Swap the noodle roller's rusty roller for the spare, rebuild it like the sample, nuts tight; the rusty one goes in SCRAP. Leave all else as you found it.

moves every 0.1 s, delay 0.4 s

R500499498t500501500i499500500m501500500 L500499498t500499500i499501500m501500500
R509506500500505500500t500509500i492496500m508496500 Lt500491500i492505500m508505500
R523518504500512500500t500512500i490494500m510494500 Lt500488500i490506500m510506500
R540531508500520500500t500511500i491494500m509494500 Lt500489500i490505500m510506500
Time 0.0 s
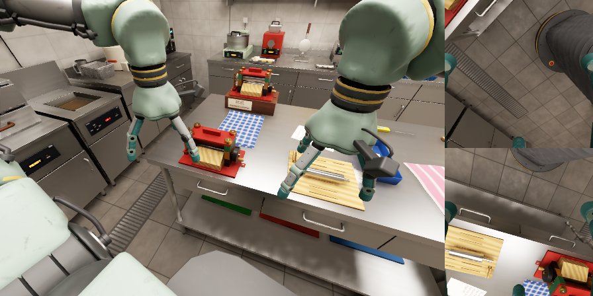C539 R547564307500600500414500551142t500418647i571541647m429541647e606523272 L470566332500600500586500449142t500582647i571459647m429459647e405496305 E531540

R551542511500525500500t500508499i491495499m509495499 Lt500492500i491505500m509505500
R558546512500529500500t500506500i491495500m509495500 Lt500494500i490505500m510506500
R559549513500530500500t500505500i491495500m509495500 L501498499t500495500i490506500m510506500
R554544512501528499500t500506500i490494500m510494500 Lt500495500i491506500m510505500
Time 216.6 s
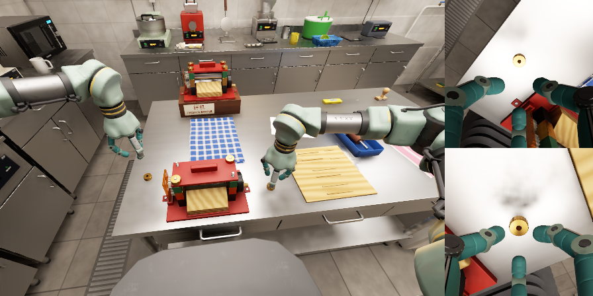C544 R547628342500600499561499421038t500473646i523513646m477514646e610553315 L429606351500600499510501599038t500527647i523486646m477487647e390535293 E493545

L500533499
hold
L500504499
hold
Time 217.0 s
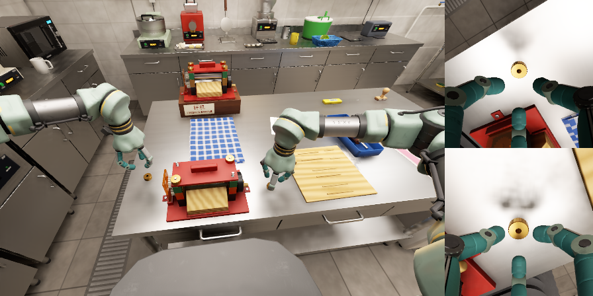C544 R547629342500600500561500421038t500473646i523513646m477514646e610554315 L430621351500600500484501599038t500527647i523486646m477487647e390544295 E493545

hold
hold
R500510500 L500509499
R499520499 L501520498
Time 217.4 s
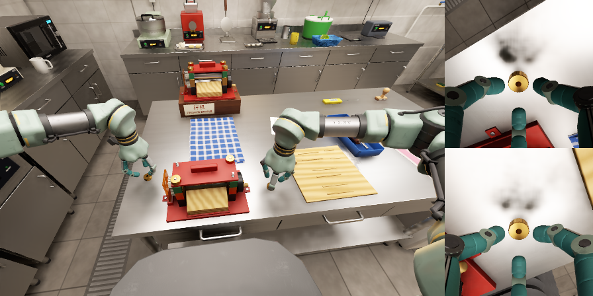C544 R547629342500600500561500421038t500473646i523513646m477514646e610554315 L430629351500600500484501599038t500527647i523486646m477487647e391549295 E493545

R499526499 L501526498
R499523499501500501500 L501523498501500501500
R500514499 L501514498
hold
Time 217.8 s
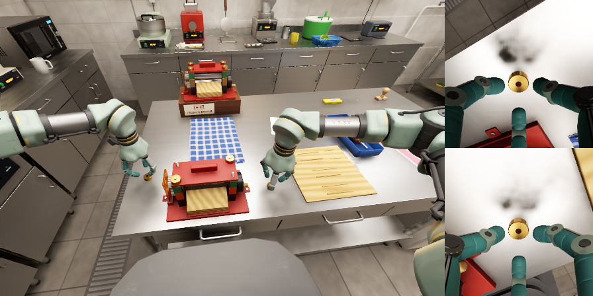C544 R547630342500600500561500421038t500473646i523513646m477514646e610555315 L430630351500600500484500599038t500527647i523486646m477487647e391549296 E493545

hold
hold
Lm499499500
Ri501500501m499500501
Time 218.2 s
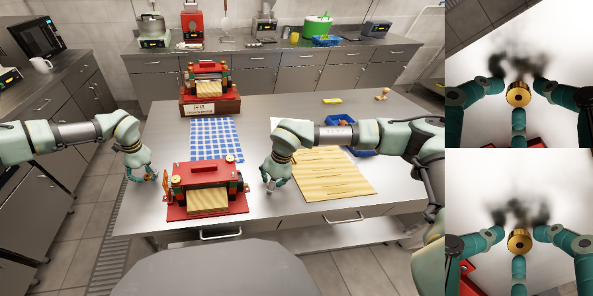C544 R547638342500600500561500421038t500473646i523513646m477514646e609559315 L430638351500600500484500599038t500527647i523486646m477487647e391554296 E493545

Rt500504500i497498500m503498500 Lt500495500i496502500m504502500
hold
Rt500504500i496498500m504498500 Lt500495500
Rt500504500i496498500m504498500 Lt500495500i496502500m504502500
Rt500504500m504498500 Li496502500m504502500
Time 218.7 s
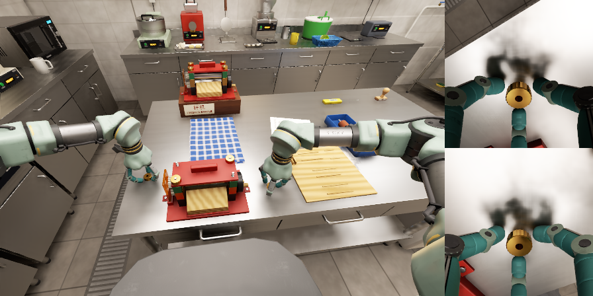C544 R547638342499600500561501421037t500474646i523513646m477513646e610560315 L430638351499600500484500599037t500527647i523486646m477487646e391555296 E493545

Rt500504500i496498500m504498500 Lt500499500i496503500
Rt500502499i497498499m503498499 Lt500495498i495503498m505503498
Rt500507496i491494495m509494495 Lt500490495i489507494m511506494
Rt500511494i485491492m515491492 Lt500486493i484509491m516509491
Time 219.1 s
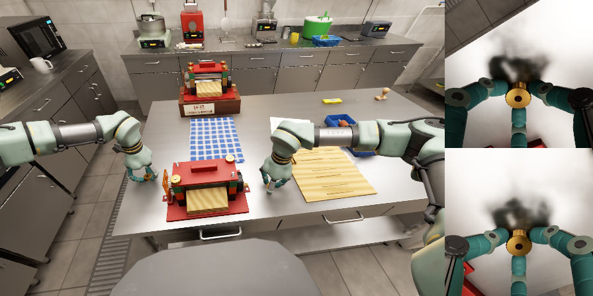C544 R547638342499600500561501421028t500479646i519511646m481511646e609560315 L430638351499600500484499599027t500521647i519489647m481489646e391555296 E493545

Rt500512495i485491492m515491492
R500492499500497500500t500512495 L500489499500496500500
R500479499500493500500 L500471499500490500500t500488495
R500464499500482500500 L500449500500477500500
R500454499500466500500 L500431499500462500500
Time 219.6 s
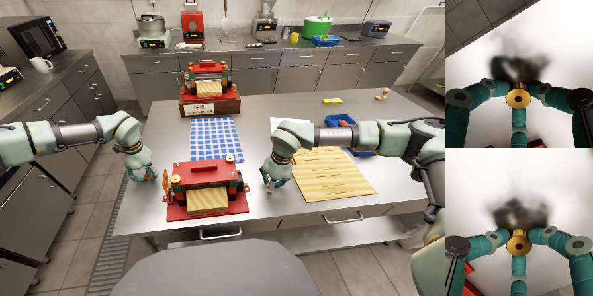C544 R547638342499600500561500421024t500480646i518510646m482510646e609560315 L430638351499600500484500599024t500519646i517490646m483490646e391555296 E493545

R500448499500450500500 L501424498500450500500
R500445499500440500500 L504422497500443500500
R499443499500436500500 L511429495500439500500
R499443499500434500500 L521439492500438500500
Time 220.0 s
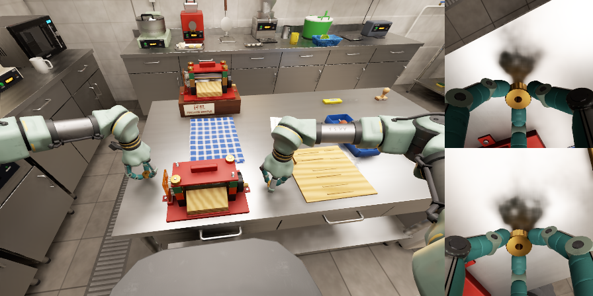C544 R547633341499600500567500426024t500480646i517510646m483510646e610556314 L430631350499600500474500597024t500519646i517490646m483490646e391551295 E493545

R497446498500433500500 L534455487500437500500
R494450497500433500500 L547471483500437500500
R488458495500433500500 L558486479500437500500
R481466493500433500500 L566498476500438500500e530507523
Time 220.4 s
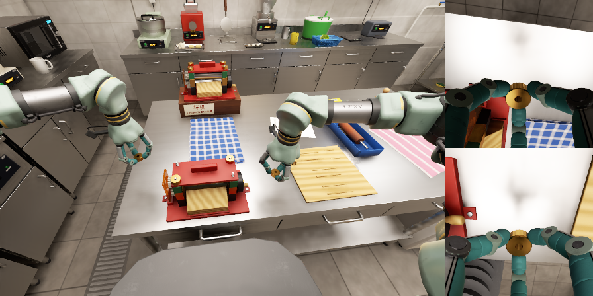C544 R547616342499600500597501478024t500480646i517510646m483510646e611543314 L431607350500600500424500564024t500519646i517490646m483490646e390539293 E493545

R473476490500433500500 L565505476500444500500
R465486488500433500500 L558508478500452500500
R457494485500433500500 L542506484500465499500
R451501483500433500500 L523503490500479499500
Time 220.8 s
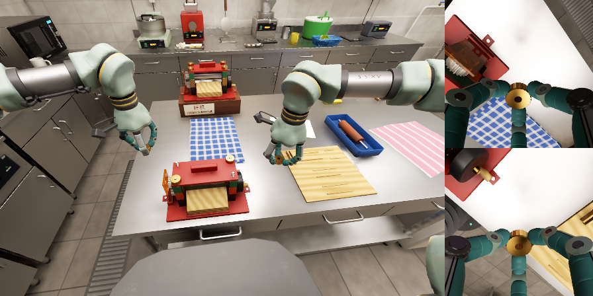C544 R544598341499600500580500559024t500480646i517510646m483510646e608529313 L447595345499600500401499489024t500519646i517490646m483490646e397535298 E493545

R448505482500434500500 L508500495
R447507481500434500500 Li485507492m515510492
R450507482500439500500
R457506485500447500500
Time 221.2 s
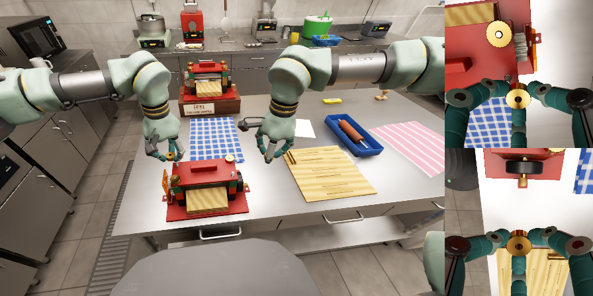C544 R535594338500600500526500597024t500480646i517510646m483510646e601524315 L465597339499600500417499444024t500519646i517490646m483490646e404538304 E493545

R470504489500462500500
R484502493500478500500
hold
hold
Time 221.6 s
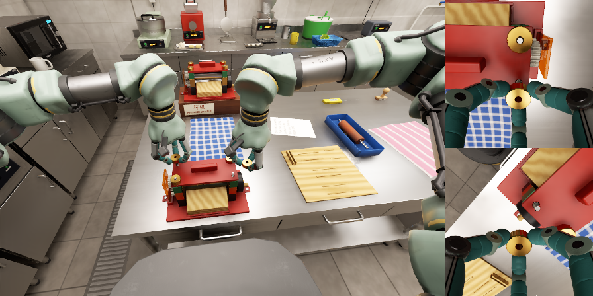C544 R518596332501600500453501588024t500480646i517510646m483510646e586522322 L467597338500600500422500437024t500519646i517490646m483490646e406539305 E493545

R500498499500500501500
hold
R500499499 L500499499
R501500499 L500500499
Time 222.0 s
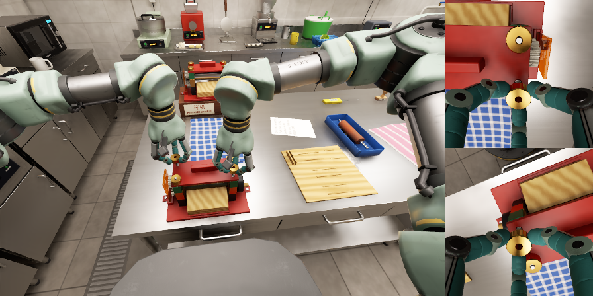C544 R510597329501600500426501567024t500480646i517510646m483510646e578522324 L467597338500600500422500437024t500519646i517490646m482490646e406539304 E493545

R501502499 L501502499
R501504499 L501504498
R500506499 L501506498
R500506499 L500506498
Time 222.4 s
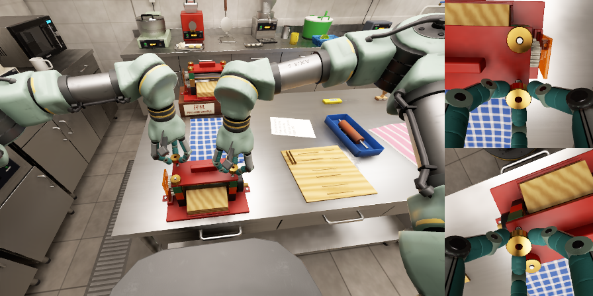C544 R510597329500600500426500567024t500480646i517510646m483510646e578522324 L467597338500600500422500437024t500519646i517490646m482490646e405539305 E493545

R500506498 L500506499
L500504499
hold
R500500499
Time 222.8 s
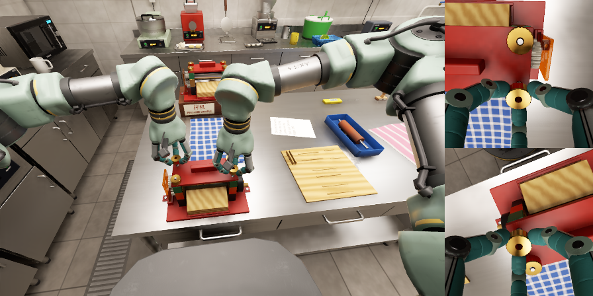C544 R510599329500600500426500567024t500480646i517510646m483510646e578523324 L467599338500600500422500437024t500519646i517490646m482490646e405540305 E493545

R500499499
hold
hold
hold
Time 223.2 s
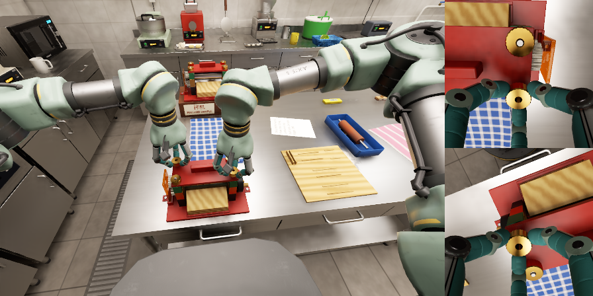C544 R510601329500600500426500567024t500480646i517510646m483510646e578524325 L467601338500600500422500437024t500519646i517490646m482490646e405541305 E493545

hold
hold
L501498499
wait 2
R500502499 L501502499i486507493m516508491
R501505499500503500500 L501504499500504500500
R501506499500522500500 L501505499500523500500
R501503499500544500500 L501502499500545500500
R500500499500562500500 L501500499500562500500
R500499499501569500500 L501499499500569500500
R500499499500571500500 L501499499500571500500
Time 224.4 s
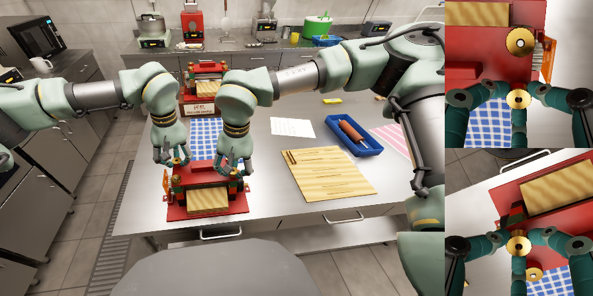C544 R510601329500600500426500567024t500480646i517510646m483510646e578525325 L467602338500600500422500438024t500519646i517490646m482490646e406541305 E493545

R500499499500571500500 L501499499500571500500
R500499499500571500500 L501499498500572500500
R500499499501571500500 L502499498500572499500
R500499499501571500500 L502499498500572500500
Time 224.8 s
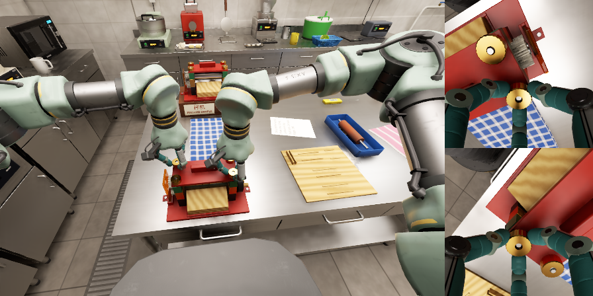C544 R510602329500600500485501599024t500480646i517510646m483510646e579528326 L467602338499600500400499501024t500520646i517490646m482491646e406538305 E493545

R500499499501571500500 L502499498500572500500
R500499500500571500500m513490493 L502499498500572500500
R500499500500571500500 L501499498499572500500
R500499500500571500500 L501499498499572500500
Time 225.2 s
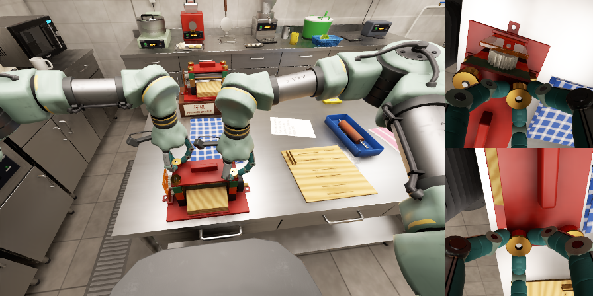C544 R510603329500600499561500579024t500480646i517510646m483510646e580532327 L467603339500600500432500573024t500520646i517490646m483491646e406534304 E493545

R500499499501571500500 L501499498500571500500
R500499499501571500500 L501499498500571500500
R500499499501571500500 L501499497500571500500
R500499500500571500500 L501499497500572500500
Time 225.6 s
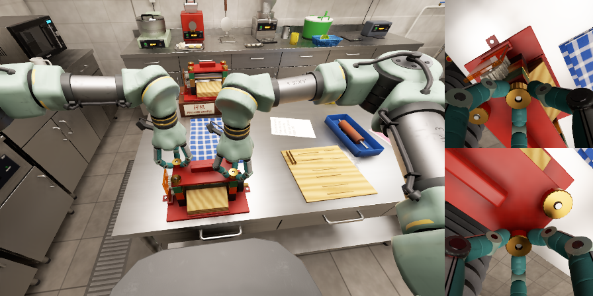C544 R510603329500600499598500520024t500480646i517510646m482510646e580535327 L467603339500600501496499600024t500520646i517490646m483490646e407531304 E493545

R500499500500571500500i487491493m515491492 L501499498499571500500
R500499500500571500500 L500499498499571500500
R500499499500571500500 L500499498500571500500
R500500499500571500500 L500499498500571500500
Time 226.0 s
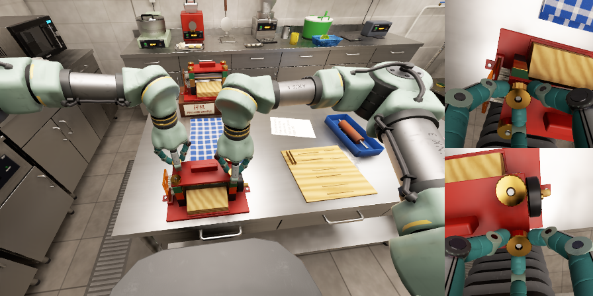C544 R510603329499600500582500443024t500481646i517510646m482510646e581540328 L467603339500600501570500572024t500519646i517490646m483490646e408528304 E493545

R500500499500571500500 L500499498500571500500
R500499499500571499500 L500499498500571500500
R500499499500571499500 L500499499500571500500
R500499499500571499500 L500499499500571500500
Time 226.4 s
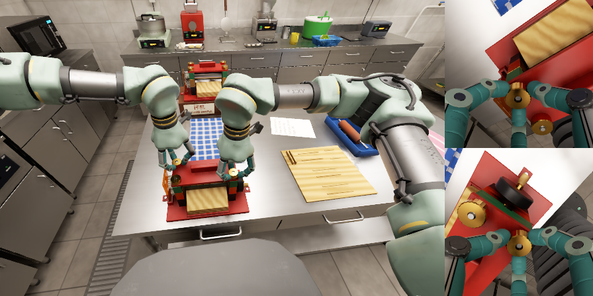C544 R510603329499600500515500401024t500481646i517510646m483510646e580545329 L467603339500600500600500498024t500519646i517490646m483490646e409526303 E493545

R501500499500571500500 L500499499500571500500
R501500499500571500500 L500499499500571500500
R500499499500567500500 L500499499500568500500
R500499499500548500500 L500499499500549500500
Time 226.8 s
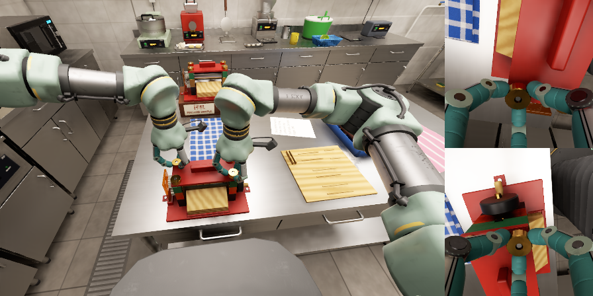C544 R510603329500600500438500421024t500481646i518510646m483510646e579551329 L467603338500600500567500426024t500519646i517489646m483490646e409524303 E493545

R500499499500526500500
Rm513490493
hold
hold
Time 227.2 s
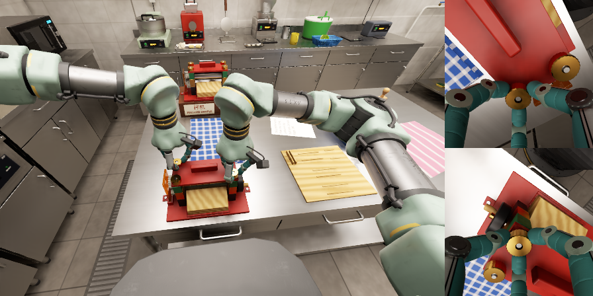C544 R510603329500600500400500490024t500481646i518510646m483510646e579558329 L467603338500600500493500400024t500519646i517489646m482490646e410523303 E493545

R500499498501494500500t500509496i489494495m510493495 L501499499500494500500t499491496i490506495m512507494
R500498498501484500500t500503499i496498499m504498499 L501498499500484500500t500497499i496502499m504502499
R500497499500463500500t500499500i501500500m500501500 L501497499500463500500t500501500i500499500m499500500
R500495499500444500500t500498500i502500500m499501500e502484500 L501495499500444500500t500502500i502498500m498499500
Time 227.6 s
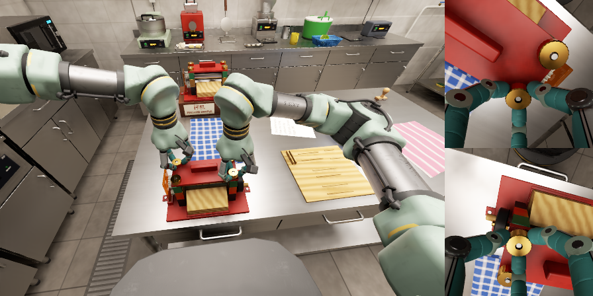C544 R510603329500600500401500513024t500480646i518509646m483510646e578559329 L467603338500600499471499404024t500519646i517489646m482490646e410523303 E493545

R501494499500430500500t500498500i503501500m498502500e504479500 L500494499501430500500t500503500i503498500m498499500
R501493499500425500500m498501500e503478499 L500493499500424500500e499503501
R501493499500423500500 L500493498500423500500i501499500m499500499
R500494499500423500500t500499500 L500494498500422500500t500502500
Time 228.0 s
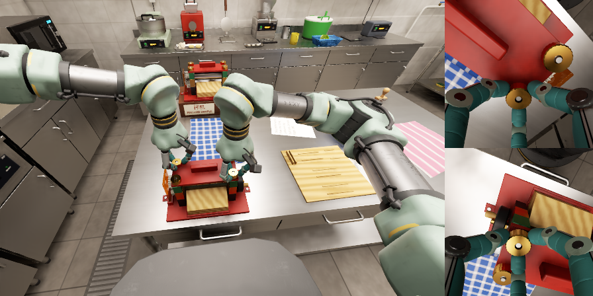C544 R510602329500600500400500497026t500479646i518510646m482510646e578558329 L467603338500600499486499401026t500520647i518490646m481489646e410523303 E493545

R500496499500422500500m499501500 L500496499500423501500i501500500m499500500
R500498499500422500500t500499500i501501500 L500498499500422501500
R500499499500422500500t500499500m499501500 L500499499500422500500m500499501
R500499499500423500500t500499500 L500499499501422500500
